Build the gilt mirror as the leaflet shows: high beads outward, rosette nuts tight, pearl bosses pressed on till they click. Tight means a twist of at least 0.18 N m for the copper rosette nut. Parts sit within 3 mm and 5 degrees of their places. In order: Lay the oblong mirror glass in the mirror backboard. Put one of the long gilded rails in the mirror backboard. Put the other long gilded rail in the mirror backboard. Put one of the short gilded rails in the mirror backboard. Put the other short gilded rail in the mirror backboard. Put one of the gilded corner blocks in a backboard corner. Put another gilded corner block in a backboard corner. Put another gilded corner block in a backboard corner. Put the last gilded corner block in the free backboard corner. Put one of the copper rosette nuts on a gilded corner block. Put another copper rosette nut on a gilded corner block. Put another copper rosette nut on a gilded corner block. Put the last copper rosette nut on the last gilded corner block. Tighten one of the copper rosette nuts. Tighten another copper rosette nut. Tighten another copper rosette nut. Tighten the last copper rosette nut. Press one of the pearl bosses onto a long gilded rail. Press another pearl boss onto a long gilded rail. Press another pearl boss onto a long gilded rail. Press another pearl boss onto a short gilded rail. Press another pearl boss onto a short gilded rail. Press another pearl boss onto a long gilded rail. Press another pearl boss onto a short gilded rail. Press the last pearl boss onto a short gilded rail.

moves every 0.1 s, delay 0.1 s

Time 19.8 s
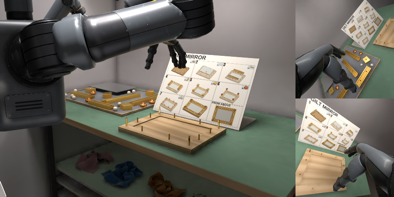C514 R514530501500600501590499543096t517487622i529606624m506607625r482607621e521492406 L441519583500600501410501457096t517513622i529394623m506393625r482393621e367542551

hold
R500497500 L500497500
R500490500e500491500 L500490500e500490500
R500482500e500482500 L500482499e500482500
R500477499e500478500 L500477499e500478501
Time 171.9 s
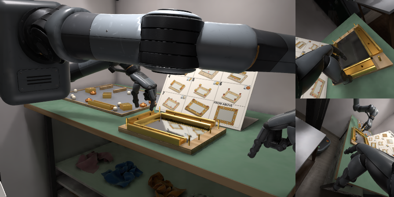C514 R574569399499600500438499579070t517487622i529605624m506543575r487540567e509505364 L498576530503600505412500548035t517489624i527420625m506456575r487460567e392551559

Le499468521
Le500471517
hold
hold
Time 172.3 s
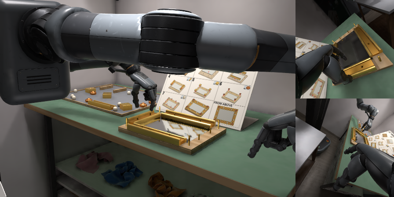C514 R574569399499600500438499579070t517487622i529605624m506543575r487540567e509504364 L498576530503600505412500548035t517489624i527420625m506456575r487460567e391537568

hold
L496492507501505500500
L492486515501510499500
L485488524502516498500
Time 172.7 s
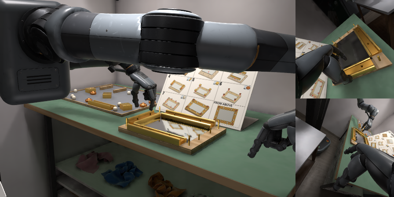C514 R574569399499600500438499579070t517487622i529605624m506543575r487540567e509504364 L497575532503600505414500550035t517489624i527420625m506456575r487460567e391535570

L479492532502522497500
L477496536502524497500
L476498536502525496500
L475499535502525496500
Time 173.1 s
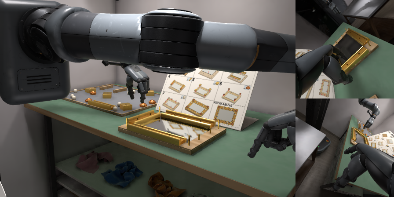C514 R574569399499600500438499579070t517487622i529605624m506543575r487540567e509504364 L489571545509599507432501573035t517489624i527420625m506456575r487460567e383525573

L473501534502525496500
L472501534501525496500
L472501533501525497500
L471501533500525497500
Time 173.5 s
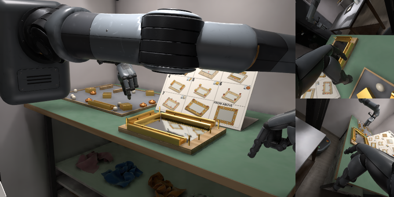C514 R574569399499600500438499579070t517487622i529605624m506543575r487540567e509504364 L478571560518598505465502593035t517489624i527420625m506456575r487460567e376521573

L470501532500525496500
L469501531500525496500
L469501531499525496500
L469502530499525497500e504496502
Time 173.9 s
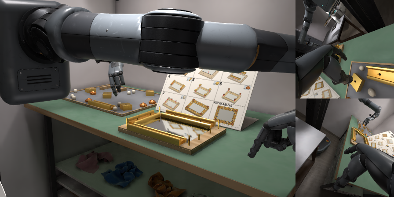C514 R574569399499600500438499579070t517487622i529605624m506543575r487540567e509504364 L465571573525597497502503600035t517489624i527420625m506456575r487460567e374520572

L468505528499525497500
L469512526499524497500
L472519523498522498500e507498502
L481522516499515499500e507499502
